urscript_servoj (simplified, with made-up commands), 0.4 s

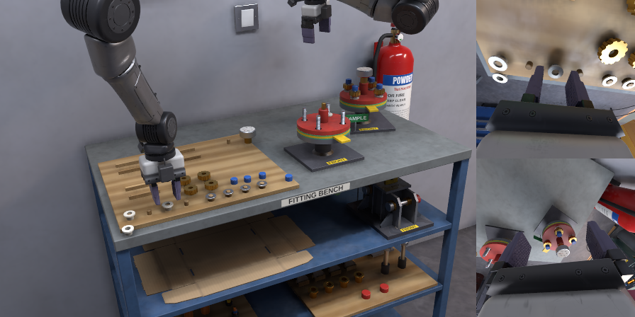R joints 8 22 -22 112 15 -108 0, 417 -242 292, 10 -13 -99, 43 -89 16, 94. L joints -32 53 -37 92 23 -35 37, 66 422 52, 0 0 -100, -7 -100 0, 39. Torso joints 715. Base. Camera -942 685 609, 83 -37 -42, -44 -90 -6
right: servoj([0.1428, 0.3886, -0.3884, 1.9556, 0.2689, -1.8865, 0.0070])
right: rq_move(0)
left: servoj([-0.5590, 0.9268, -0.6429, 1.6019, 0.4030, -0.6179, 0.6526])
left: rq_move(150)
set_torso([0.715])
set_base([0.000, 0.000, 0.0000])

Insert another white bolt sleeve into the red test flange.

left: servoj([-0.5505, 0.9173, -0.6473, 1.5858, 0.4024, -0.6157, 0.6465])
set_base([0.000, 0.000, -0.0002])
